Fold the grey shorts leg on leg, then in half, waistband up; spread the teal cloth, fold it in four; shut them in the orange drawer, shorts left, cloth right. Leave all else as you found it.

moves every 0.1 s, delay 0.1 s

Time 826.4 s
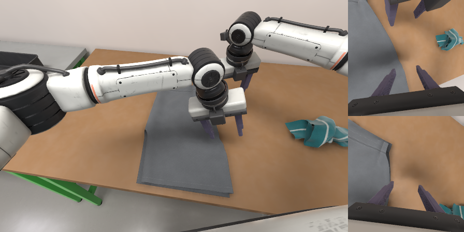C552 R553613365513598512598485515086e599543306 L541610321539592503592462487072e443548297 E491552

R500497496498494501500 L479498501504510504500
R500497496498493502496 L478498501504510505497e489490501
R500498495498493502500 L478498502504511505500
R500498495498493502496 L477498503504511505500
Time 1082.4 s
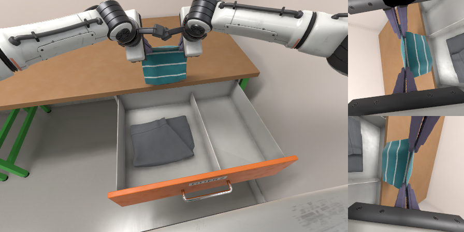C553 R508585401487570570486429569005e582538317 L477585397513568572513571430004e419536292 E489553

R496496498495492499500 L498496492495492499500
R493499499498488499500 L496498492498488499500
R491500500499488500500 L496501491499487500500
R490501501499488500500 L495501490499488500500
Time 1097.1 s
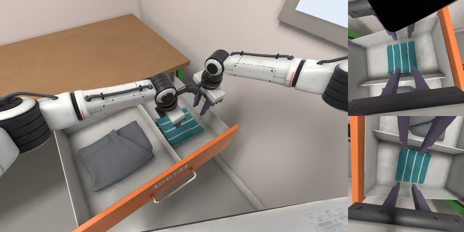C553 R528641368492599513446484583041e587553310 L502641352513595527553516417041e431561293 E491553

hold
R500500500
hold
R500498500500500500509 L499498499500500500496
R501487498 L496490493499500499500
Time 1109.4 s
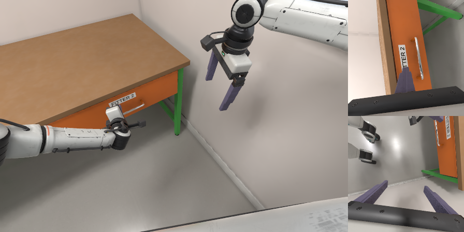C553 R537602354495600507477492597127e602535306 L436646376470542586523590464000e412567285 E491553

L520486471495500497500
L522483469493499495540
L522479468491499494540e490481502
L520477468491500495540
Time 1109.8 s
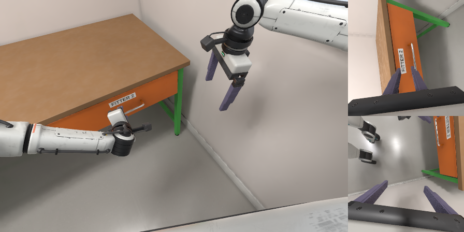C553 R537602354495600507477492597127e602535306 L446639362473552581529585456046e408561285 E491553

L516476469491500495533
L512477470491500494529
L508478470491500494500
L505479471491500494513e486480495
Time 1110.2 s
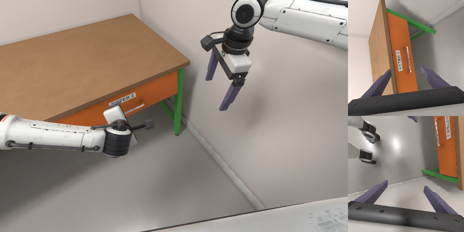C553 R536602354495600507477492597127e602535306 L452630350477563575535577446104e402553285 E491553

L502480473491499495500
L500482475492499496511
L498483477493500496500
L497485480494500496500
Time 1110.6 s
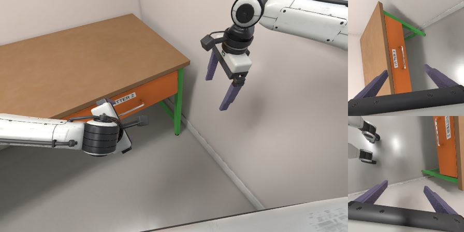C553 R536602354495600507477492597127e601535306 L453620337483574565541565436128e396545282 E491553

L498491488
L499497496
hold
hold
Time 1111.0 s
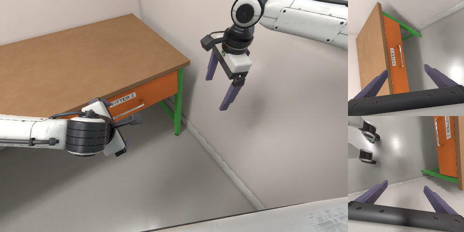C553 R537602354495600507477492597127e602535306 L452617332485577562543562434128e391542279 E491553

hold
hold
hold
hold
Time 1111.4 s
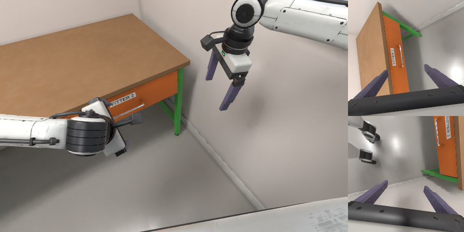C553 R537602354495600507477492597127e602535306 L452617332485577562543562434128e392542279 E491553

hold
hold
hold
hold
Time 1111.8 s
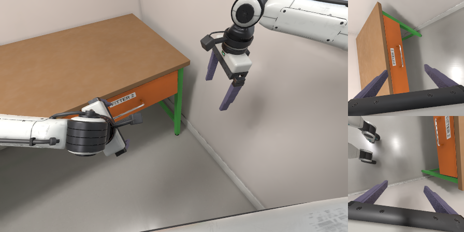C553 R537602354495600507477492597127e602535306 L452617332485577562543562434128e392542279 E491553

done
